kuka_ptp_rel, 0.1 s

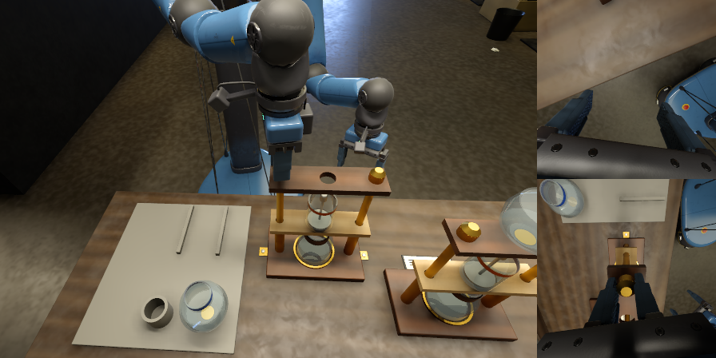R joints -23 71 39 0 -110 -65, 694 43 302, 0 0 -100, -100 3 0, 25. L joints 11 15 101 1 -111 124, 521 300 79, 9 0 -100, -71 -70 -6, 94. Torso joints 621. Base. Camera 1035 -22 648, -67 9 -74, 15 99 -2

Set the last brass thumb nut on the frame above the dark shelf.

R: PTP_REL {A1 -0.01, A2 0.02, A3 -0.54, A4 0.00, A5 0.52, A6 0.01}
R: GRIP(0.1)
